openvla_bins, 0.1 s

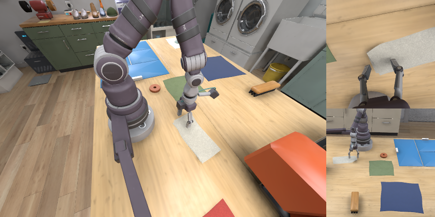R 82 40 433, 0 65 76, 45 68 -58, 52. Camera 382, 0 -64 -77

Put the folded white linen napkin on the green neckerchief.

128 130 130 128 128 128 145
